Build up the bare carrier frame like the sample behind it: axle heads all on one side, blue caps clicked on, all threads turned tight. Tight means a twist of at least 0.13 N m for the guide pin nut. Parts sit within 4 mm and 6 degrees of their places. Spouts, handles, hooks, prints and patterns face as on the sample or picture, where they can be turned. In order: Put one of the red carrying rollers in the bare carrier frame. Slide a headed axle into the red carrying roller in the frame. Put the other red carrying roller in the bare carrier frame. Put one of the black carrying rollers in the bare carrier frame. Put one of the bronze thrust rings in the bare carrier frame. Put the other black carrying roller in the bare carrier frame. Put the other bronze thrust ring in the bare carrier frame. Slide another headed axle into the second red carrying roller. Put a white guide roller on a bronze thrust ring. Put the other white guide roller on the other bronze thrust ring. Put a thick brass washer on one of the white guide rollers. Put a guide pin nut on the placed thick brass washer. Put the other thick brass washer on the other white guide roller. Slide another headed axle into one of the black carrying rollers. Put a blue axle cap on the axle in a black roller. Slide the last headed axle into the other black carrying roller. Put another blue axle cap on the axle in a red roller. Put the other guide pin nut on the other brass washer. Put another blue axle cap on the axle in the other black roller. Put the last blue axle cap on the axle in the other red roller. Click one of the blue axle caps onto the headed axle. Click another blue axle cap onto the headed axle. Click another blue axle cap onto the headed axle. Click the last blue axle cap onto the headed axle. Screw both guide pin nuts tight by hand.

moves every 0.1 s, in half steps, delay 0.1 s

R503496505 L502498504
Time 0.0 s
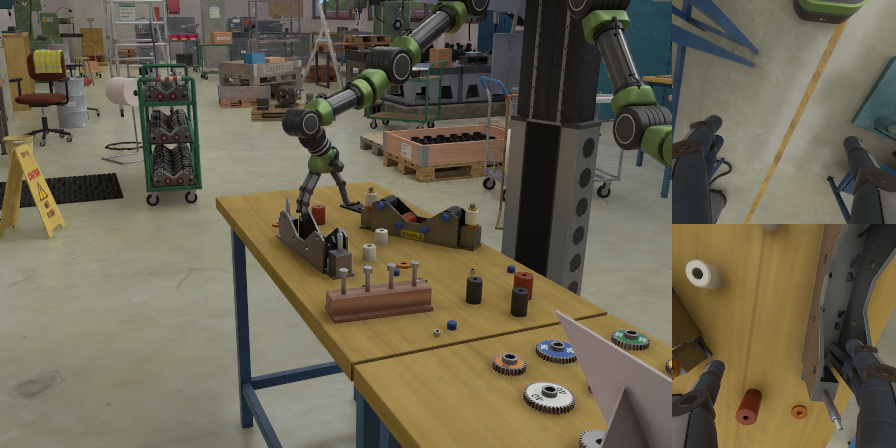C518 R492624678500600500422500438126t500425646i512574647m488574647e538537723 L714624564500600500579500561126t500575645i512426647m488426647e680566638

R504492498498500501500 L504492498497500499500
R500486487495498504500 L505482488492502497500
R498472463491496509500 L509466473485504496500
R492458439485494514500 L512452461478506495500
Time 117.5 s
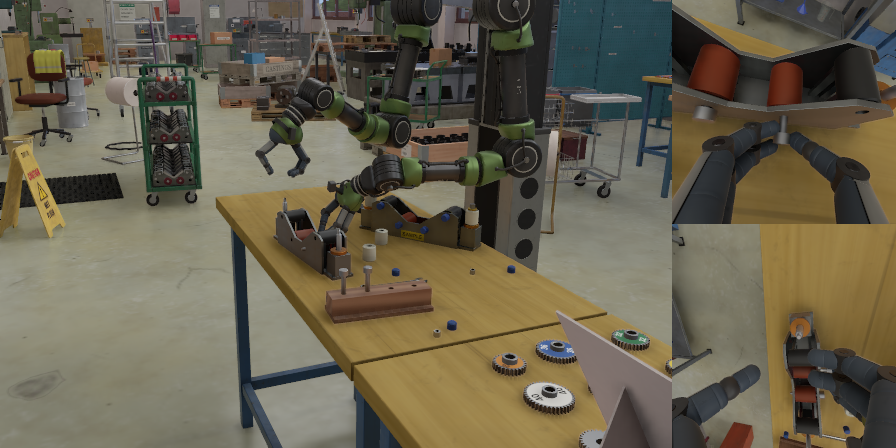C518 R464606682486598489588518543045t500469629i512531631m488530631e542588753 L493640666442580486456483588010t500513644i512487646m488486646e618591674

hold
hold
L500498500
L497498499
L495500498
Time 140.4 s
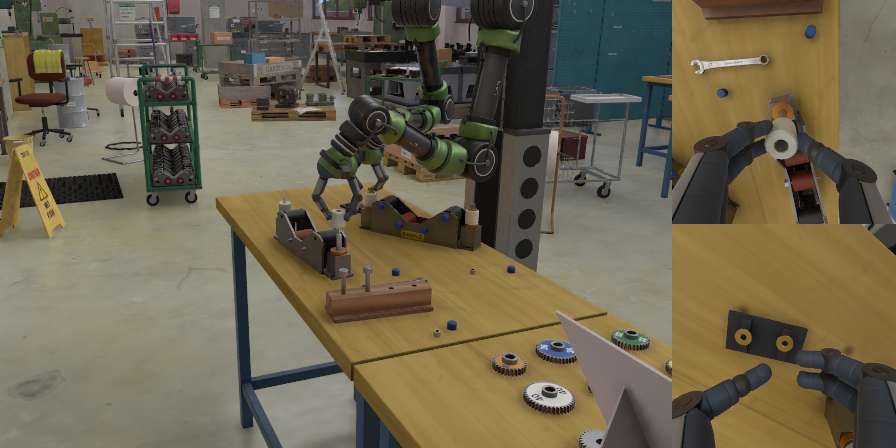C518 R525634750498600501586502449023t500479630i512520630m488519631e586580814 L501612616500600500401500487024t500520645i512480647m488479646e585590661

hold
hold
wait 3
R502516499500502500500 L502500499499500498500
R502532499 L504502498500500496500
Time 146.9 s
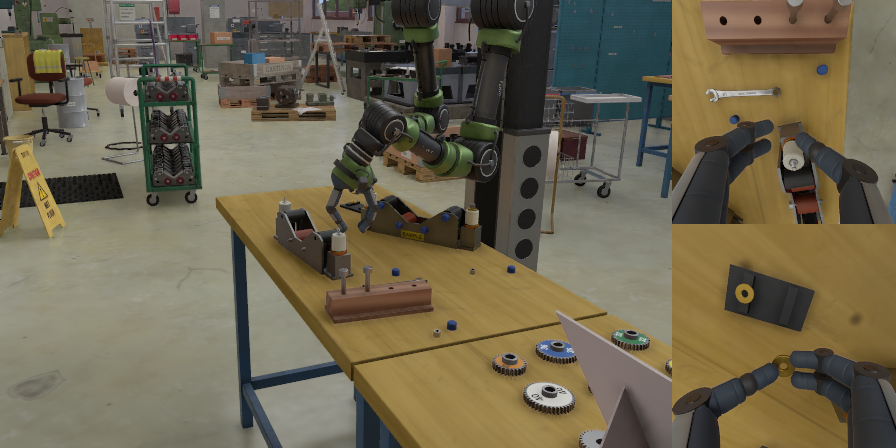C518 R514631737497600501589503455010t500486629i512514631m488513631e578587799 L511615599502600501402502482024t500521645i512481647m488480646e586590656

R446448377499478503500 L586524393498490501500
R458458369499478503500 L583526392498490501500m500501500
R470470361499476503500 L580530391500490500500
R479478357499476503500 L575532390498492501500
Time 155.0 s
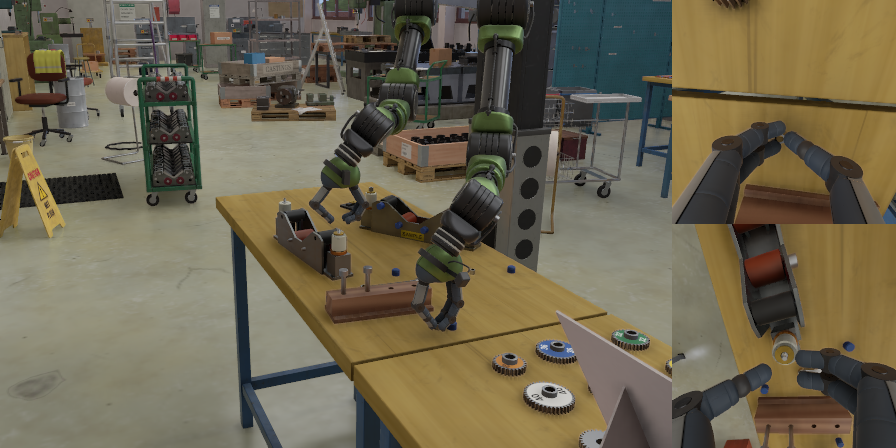C518 R502618616496600500595503531022t500480629i512519631m488519631e543560706 L548642538501600500406501466000t500508645i512493647m488490646e589580627

hold
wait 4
R503492519500504500500 L495490516500504500500
R502488539502510499500 L485480534500506500500
R499484576502518499500 L473464562501512502500
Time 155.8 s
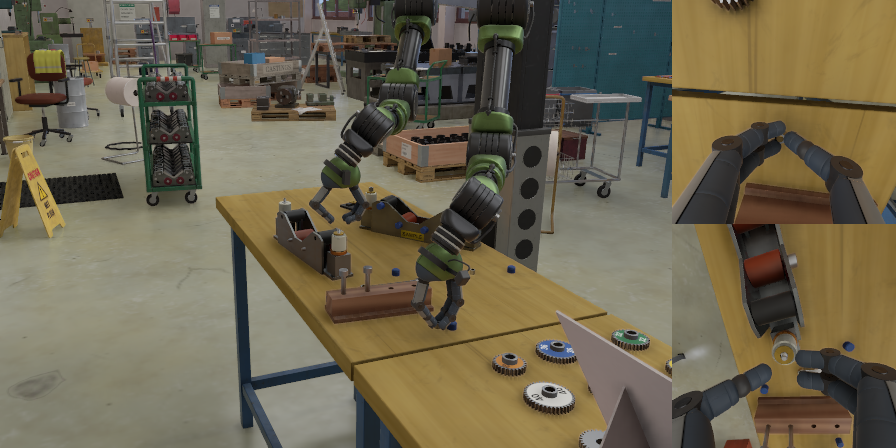C518 R502618617496600500595503531022t500480629i512519631m488519631e543561706 L548641538501600500406501467000t500508645i512493647m488490646e589580627

R497486608502524499500 L460448586501516502500
R497492635500528500500 L450436607501520502500t500493498i500507497m500508497
R496500647499530498500 L444432617500522500500
R496506651499530498500 L441432620500522500500
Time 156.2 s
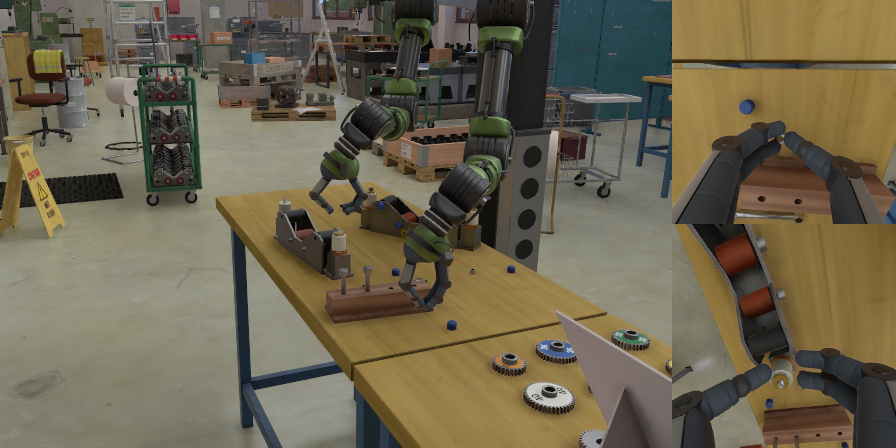C518 R502616628497600501598503521023t500480629i512519631m488519631e545571717 L543636547500600500404500473000t500508645i512493647m488490646e589584635

R496512651501530497500 L439438621503522501500
R494514650502530499500 L437442620503522501500
R495516649502528499500 L432448620503522501500
R495516649500528500500 L428454620501524502500
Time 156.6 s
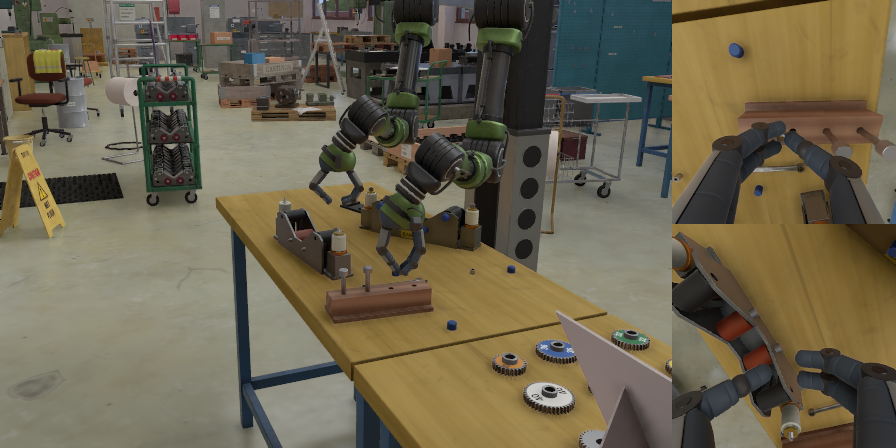C518 R501617655498600501600502503023t500480629i512519631m488519631e548582734 L532624569500600500401500486000t500509646i512493647m488491646e588588646

R496516651499528498500 L423458620501524502500
R496516651499528498500 L421462621500524500500
R498516650499528498500 L421466621500522500500
R502516648500528500500 L422470623500522500500
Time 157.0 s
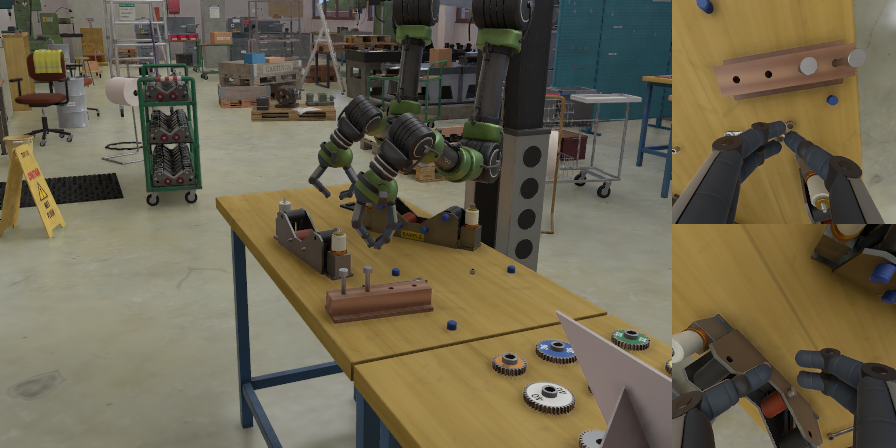C518 R500620679499600500599501487023t500480629i512519631m488519631e552589752 L519617588500600500400500500000t500509646i512493647m488491646e587589653

R504516649502528499500 L424474622501524502500
R509518649502530499500 L429486615500526500500
R513520649502530499500 L439496603500524500500
R520522646500530500500 L460510573500518500500
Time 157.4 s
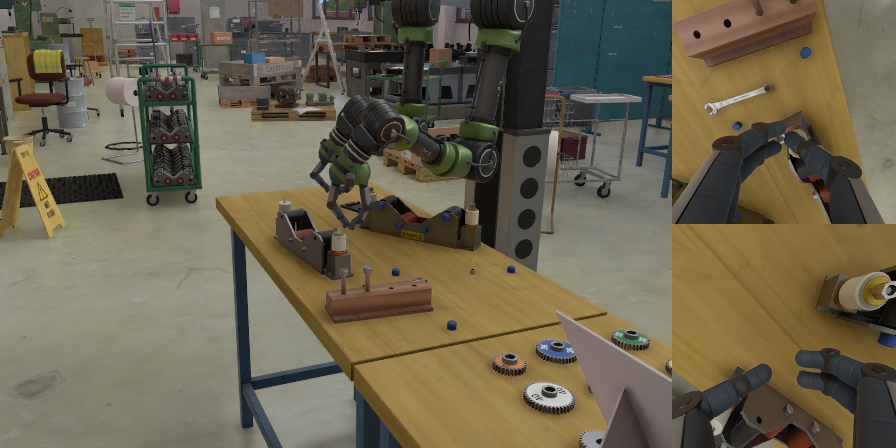C518 R500623703499600500596501471023t500480629i512519631m488519631e559592770 L506613607500600500401500513000t500509646i512493647m488491646e585590657

R527524645501528502500 L479518544
R534526642501528502500 L494518519
R540528641503530501500 L499510507
R544528639503530501500
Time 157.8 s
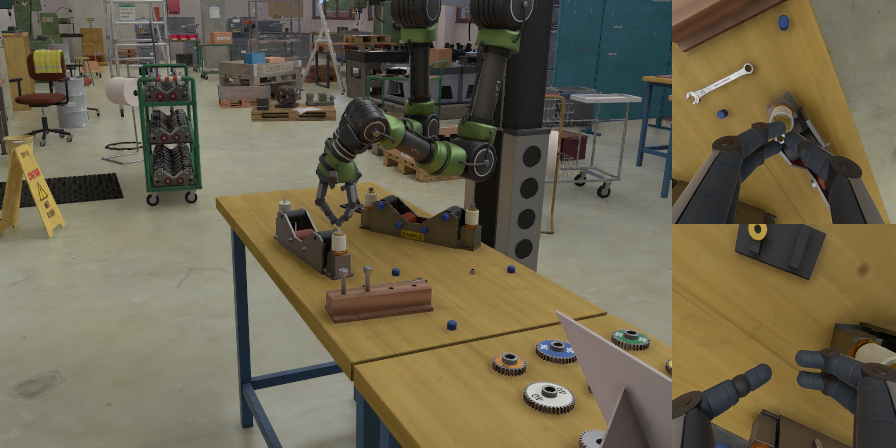C518 R503627727499600500590501456023t500480629i512519631m488519631e571591786 L501615617500600500402500521000t500509646i512493647m488491646e585590659

R547528637503530501500
R547526626501528502500
R544524612501526502500
R535518585501520502500
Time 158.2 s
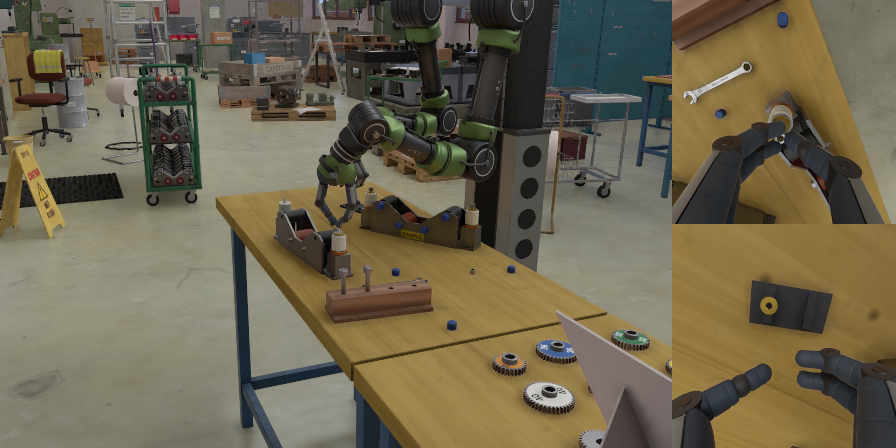C518 R510631749499600501581501441023t500480629i512519631m488519631e587585798 L501616617500600500402500521000t500509646i512493647m488491646e585590659

R526512558503514501500
R515506531
hold
hold
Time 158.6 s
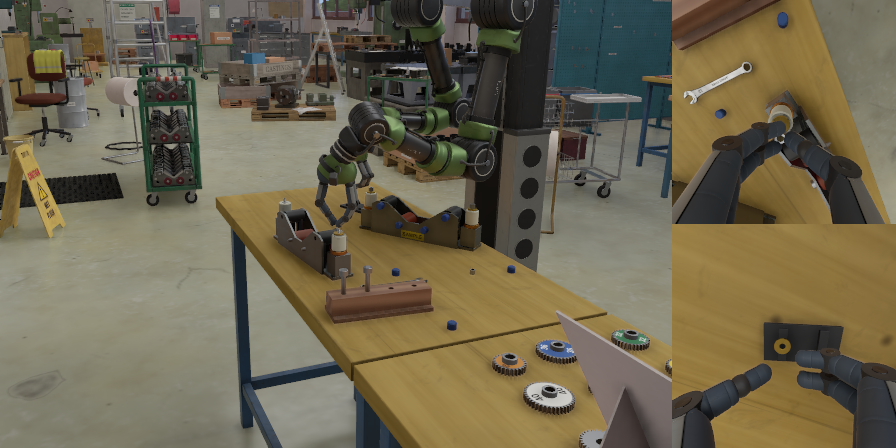C518 R515634761499600501575502434023t500480629i512519631m488519631e597581801 L501616617500600500402500521000t500509646i512493647m488491646e585590659

hold
hold
Lt500492496i500506498
hold
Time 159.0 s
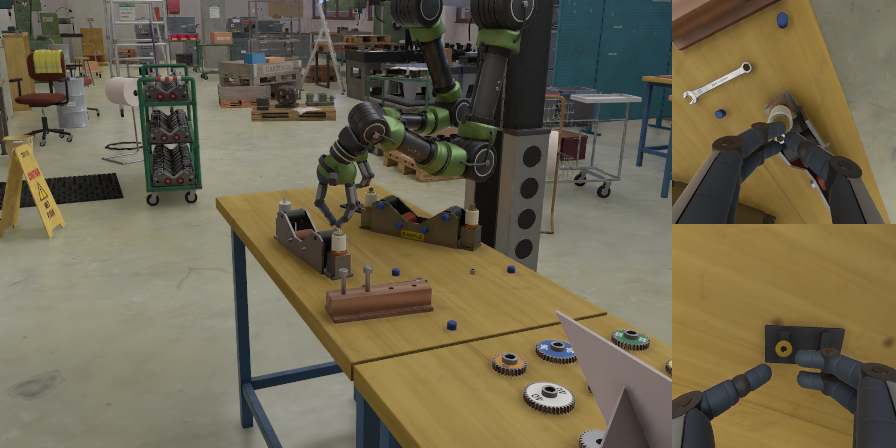C518 R515634761499600502575502434023t500480629i512519631m488519631e597580802 L501616617500600500402500521000t500509646i512493647m488491646e585590659

hold
hold
hold
R503500501 L504500498
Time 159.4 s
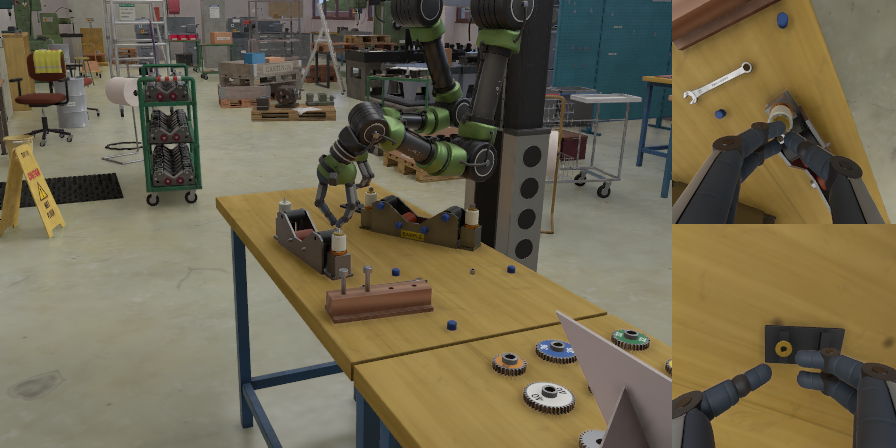C518 R515634761499600502575502434023t500480629i512519631m488519631e597580802 L501616617500600500402500521000t500508645i512493647m488491646e585590659

hold
hold
R502500499
hold
hold
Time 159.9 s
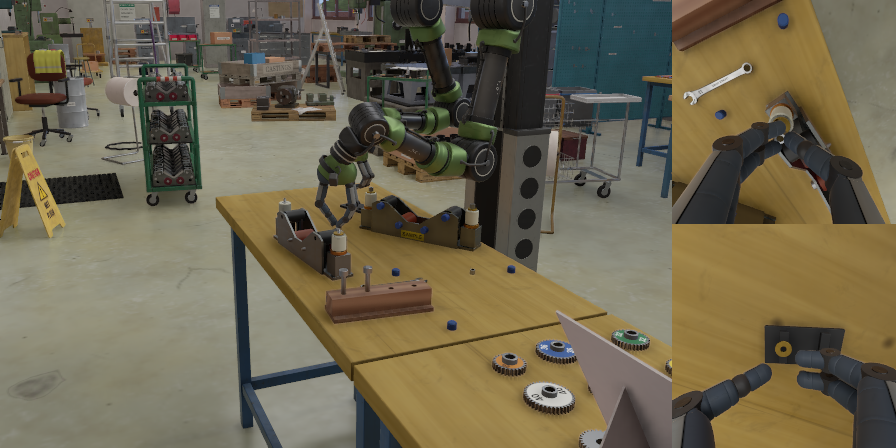C518 R515634761499600502575502434023t500480629i512519631m488519631e597580802 L501616617500600500402500521000t500508645i512493647m488491646e585590659

hold
R501514502
R500532500 L502500499
R500550500 L502502499
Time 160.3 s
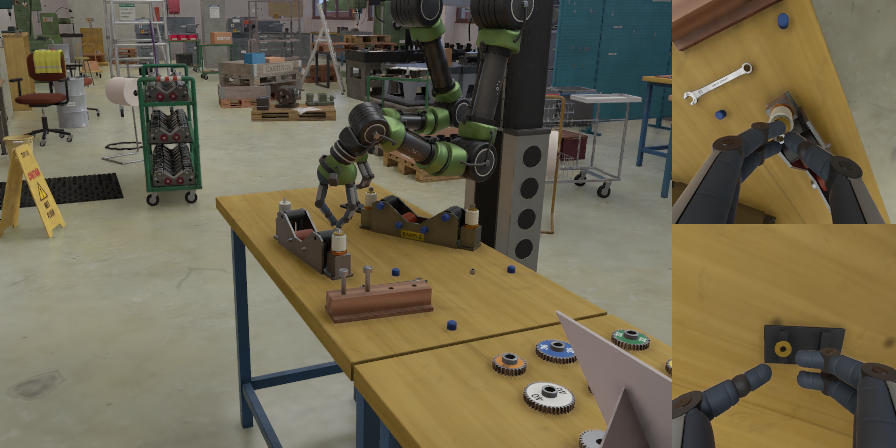C518 R515635761499600502575502434023t500480629i512519631m488519631e597581802 L501616617500600500402500521000t500508645i512493647m488491646e585590659

R500558500498500501500 L501504497498500501500
R500552500 L501506497
R501542502 L502508499
L503508501
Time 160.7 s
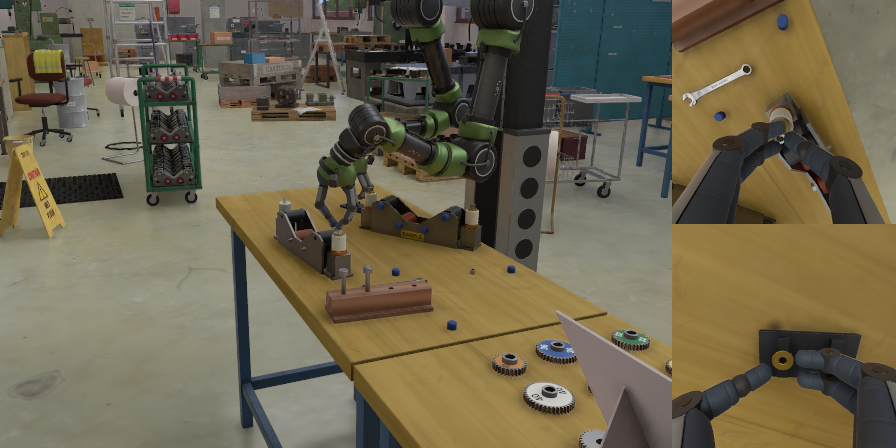C518 R515644761498600501575502434023t500480629i512519631m488519631e597581801 L501617616500600499402500521000t500508645i512493647m488491646e585590659

R503512501 L503508501
L501506502
L501504502
hold
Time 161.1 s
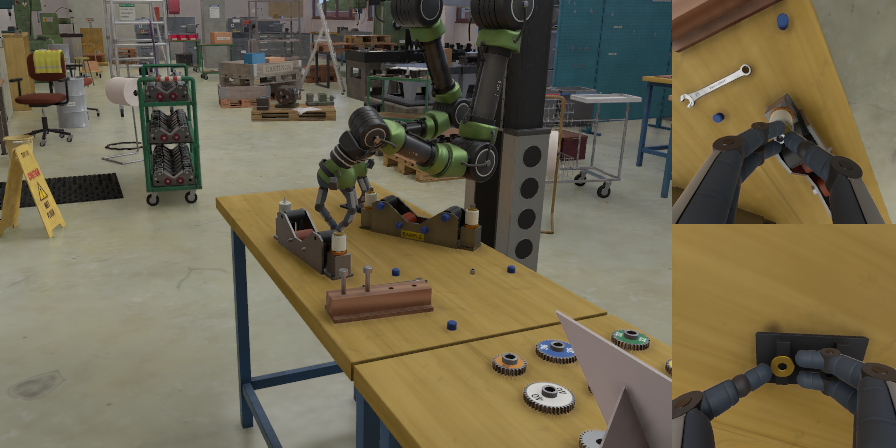C518 R515646761498600501575502434023t500480629i512519631m488519631e597581801 L501618616500600499402500521000t500508645i512493647m488491646e585590660

hold
Lt500494498i500507497
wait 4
Rt500505500i500495500m500495500 Lt500496499i500503499m500504499
Lt500500499i500501500m500501500
Rt500505500i500495500m500495500 Lt500502500i500498500m500498500
Rt500505500i500495500m500495500 Lt500503500i500497500m500497500
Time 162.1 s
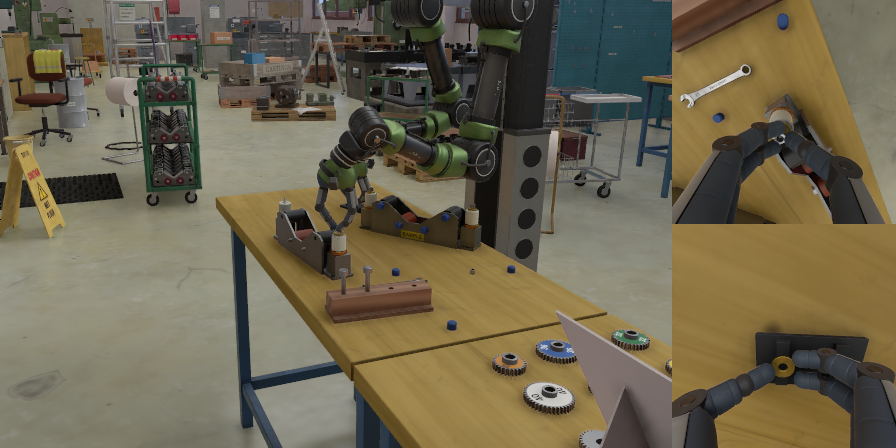C518 R515646761498600501575502434015t500484629i512515631m488516631e597581801 L501618616500600499402500521001t500510645i512493647m488490647e585590660

Rt500505500i500495500m500495500 Lt500504500i500496500m500496500
Rt500505500i500500499m500495499 Lt500508500i500490500m500492500
Rt500502498i500497498m500498498 Lt500508500i500488500m500489500
Rt500506495i500494496m500495496 Lm500493500
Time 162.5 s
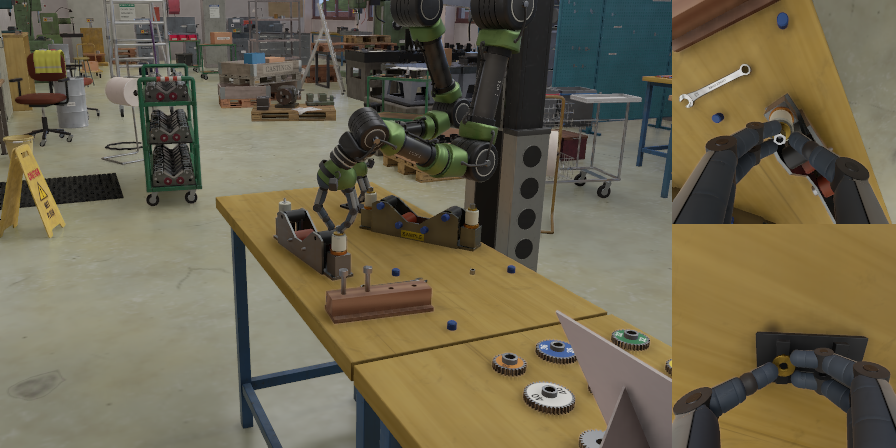C518 R515646761498600501575502434011t500486630i512515632m488514632e597581801 L501619616500600499402500521013t500516645i512486647m488485646e585590660

Rt500509494i500492496m500492495 Li500496500m500498500
Rt500508495m500493496
L503492501i500501500
Rt500509495 L503478501
L503466501
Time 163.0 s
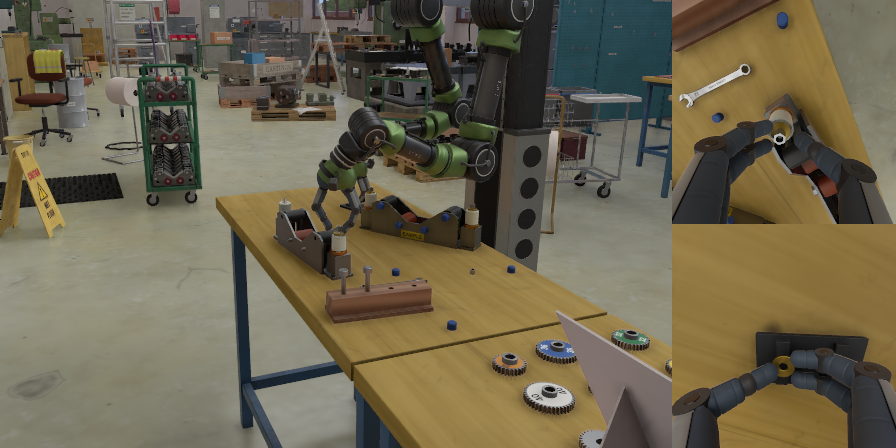C518 R515646761498600501575502434011t500485629i512514631m488514631e597581801 L501619616500600499402500521023t500520645i512480647m488481646e585590660

L503460501
Rm500492496 L503468501
L503480501
R501496502t500510494
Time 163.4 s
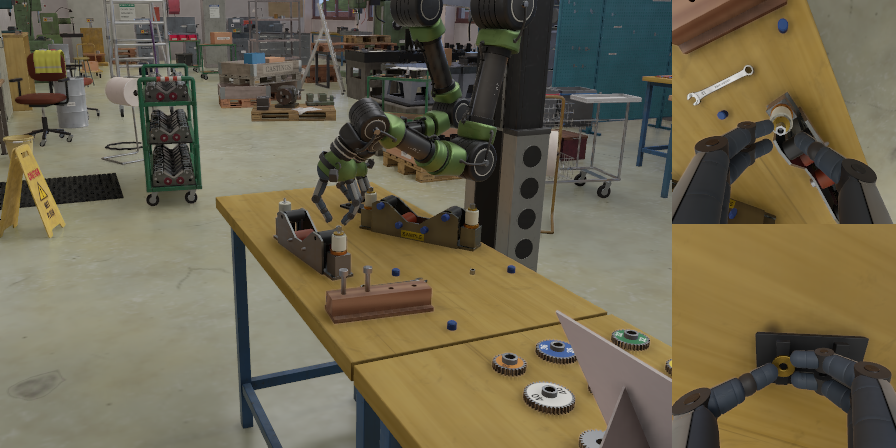C518 R515646761498600501575502434011t500486629i512514631m488514631e597581801 L501613616499600499402500521022t500520645i512481647m488481646e584590659

R501486502m500492495
R501478502
R503472501
R503476501
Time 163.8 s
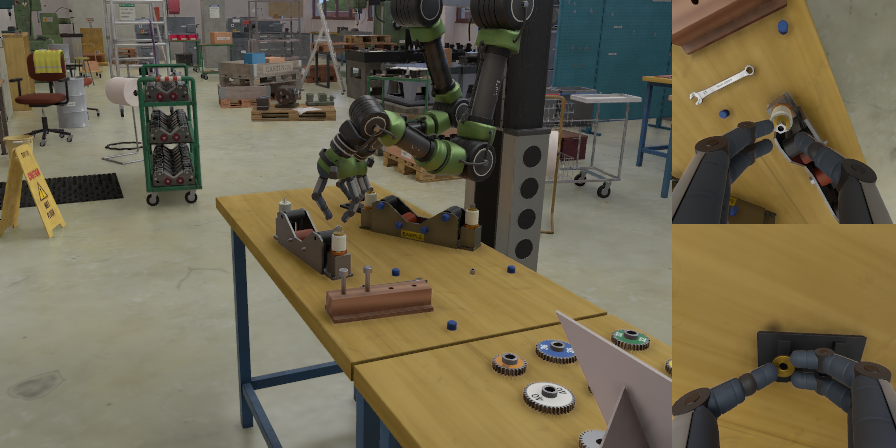C518 R515645761498600501575502433011t500486629i512514631m488514631e597581801 L501612616500600499402500521022t500520645i512481647m488481646e584590658

hold
hold
hold
hold
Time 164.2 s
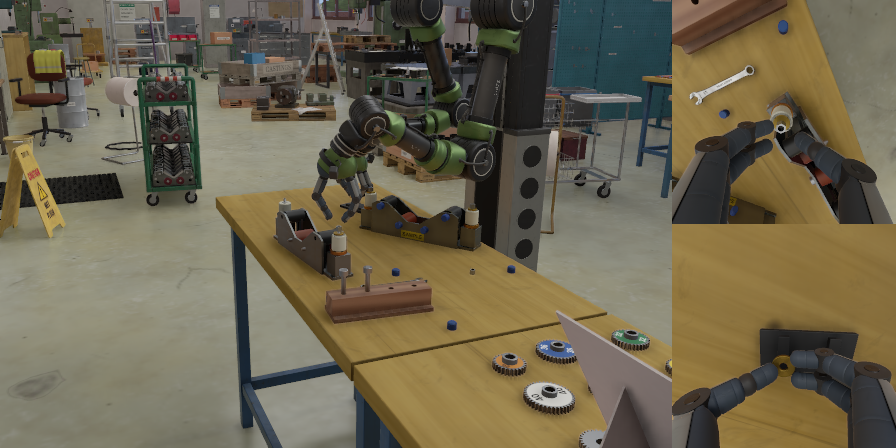C518 R515642761498600501575502434011t500486629i512514631m488514631e597581801 L501612616500600499402500521022t500520645i512481647m488481646e584590658

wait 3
R494494487 L504496485504498500500t500505500i500495500m500495500
R482488473500498500500 L507492465509492500500
R464476444500496500500 L515490430516484501500
R447468419500494500500 L520492401525476501500t500502500
R436460398498494501500 L528496379530470503500
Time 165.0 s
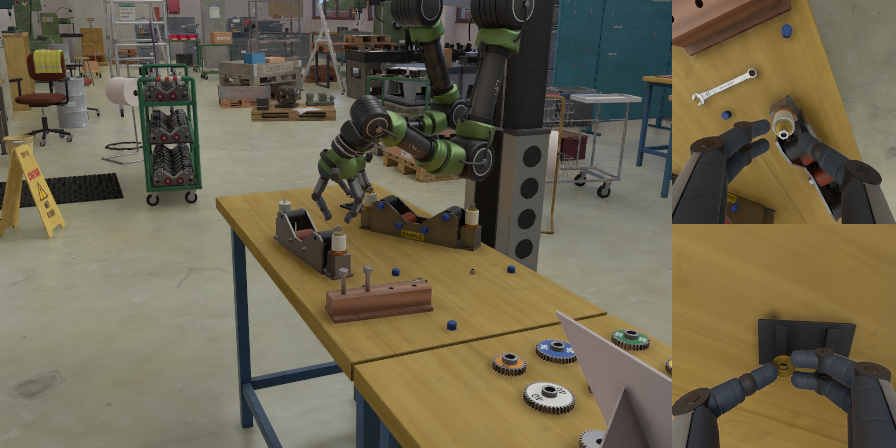C518 R512641757498600501575502434011t500486629i512514631m488514631e593583800 L502612612500600503402499517031t500524645i512476647m488477646e582589656

R432456389498494501500 L534500370534466501500
R432456384498494501500 L538502370537464502500
R432454384498494501500 L543504370537464502500
R434454383498494501500 L545506373535466503500
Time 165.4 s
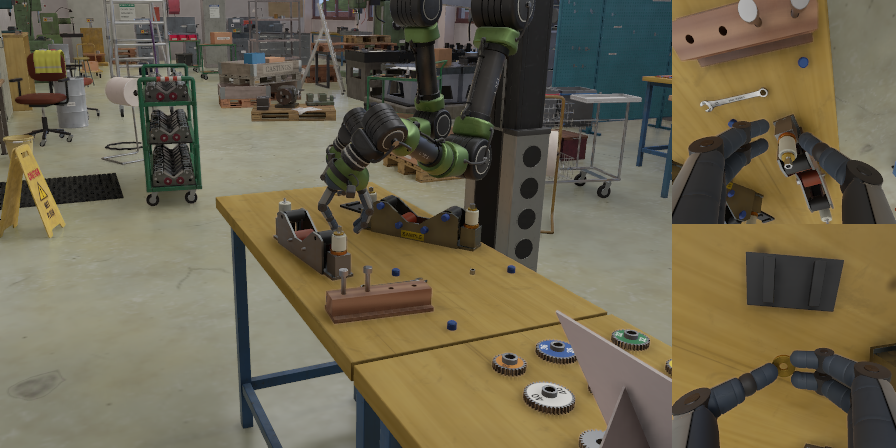C518 R501634740498600500577502437011t500486629i512514631m488514631e577589789 L506612592497598521400497499032t500525645i512476647m488476646e578585643

R433454381498494501500 L545508378534466501500
R433454381500492500500 L542508390532468502500
R433454381500492500500 L538508405528472502500
R432454384 L530506430521478501500
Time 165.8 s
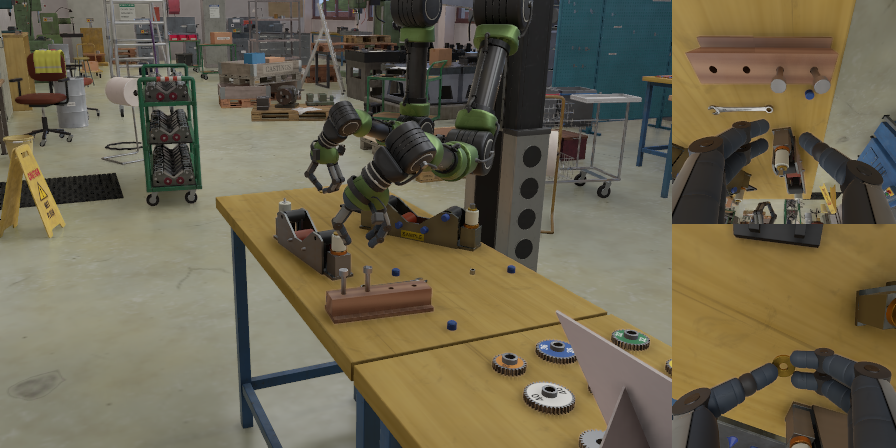C518 R490627720498600500580502440011t500486629i512514631m488514631e561592773 L513613572490591540402498479032t500525645i512476647m488476646e578578628

R432456384498494501500 L522502454512486501500
R430460385498494501500 L514498478507492501500
R429464388500492500500
R430478398500492500500 L504498500500498500500
